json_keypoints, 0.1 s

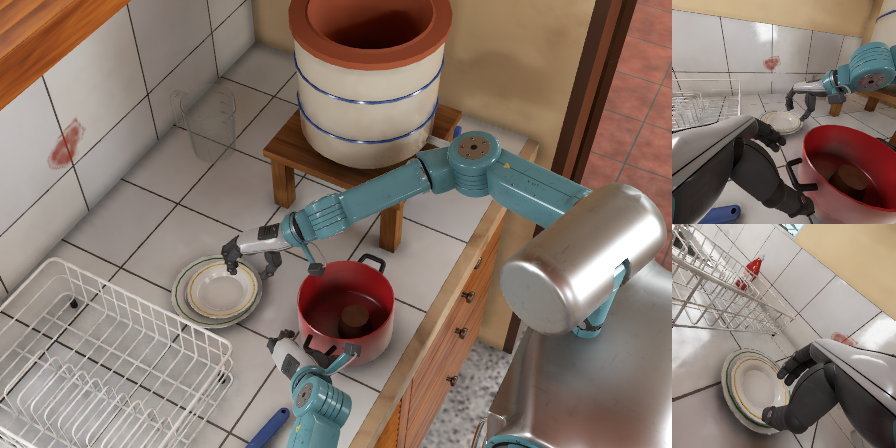R 681 -60 962, 26 11 -96, 88 39 28, 43, tips 15 15 123, 21 73 125, 5 74 125. L 474 50 995, 0 -70 -72, -100 0 0, 81, tips 15 1 125, 21 -96 126, 4 -96 126. Camera 47 723 2270, 32 -56 -76, -88 -48 -1
{"right": {"points": [650.3, -73.2, 1077.6, 653.6, -72.0, 953.5, 709.2, -47.1, 971.5], "thumb": [15.0, 15.0, 123.4], "index": [21.4, 73.2, 125.0], "middle": [4.7, 73.7, 124.6]}, "left": {"points": [474.2, 133.7, 1081.1, 423.7, 50.0, 994.9, 525.2, 50.2, 995.0], "thumb": [15.4, 0.7, 124.9], "index": [20.7, -95.9, 125.6], "middle": [3.5, -95.6, 126.0]}}

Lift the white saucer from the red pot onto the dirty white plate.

{"right": {"points": [635.0, -79.7, 1121.6, 641.2, -76.8, 997.5, 697.3, -51.8, 1017.8], "thumb": [15.0, 17.0, 124.4], "index": [21.0, 75.7, 125.8], "middle": [3.7, 75.8, 125.6]}, "left": {"points": [473.0, 155.5, 1108.1, 421.0, 71.9, 1021.9, 525.3, 72.0, 1022.0], "thumb": [15.4, 2.6, 124.8], "index": [21.0, -96.3, 125.5], "middle": [3.6, -96.5, 125.9]}}
